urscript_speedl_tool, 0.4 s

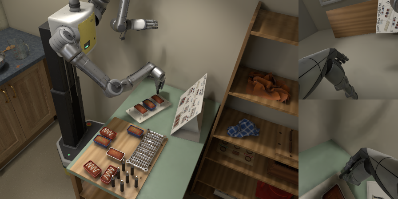R 142 1152 1452, 0 100 0, 30 0 95, 11, tips 16 35 134, 24 62 136, 6 63 135, -11 56 132. L 42 730 1575, 53 37 76, -84 35 42, 104, tips 9 10 133, 25 -112 135, 6 -113 135, -11 -113 131. Camera 1245, 4 66 75, 100 -7 0

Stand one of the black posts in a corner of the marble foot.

speedl(in_tool([-0.002, 0.000, 0.045, 0.00, 0.00, 0.00]), a=5) # right
rq_move(255) # right
set_thumb([0.000, 0.000, 0.000]) # right
set_index([0.000, 0.000, 0.000]) # right
set_middle([0.000, 0.000, 0.000]) # right
set_ring([0.000, 0.000, 0.000]) # right
speedl(in_tool([0.000, 0.000, 0.000, 0.00, 0.00, 0.00]), a=5) # left
rq_move(0) # left
set_thumb([0.000, 0.000, 0.000]) # left
set_index([0.000, 0.000, 0.000]) # left
set_middle([0.000, 0.000, 0.000]) # left
set_ring([0.000, 0.000, 0.000]) # left
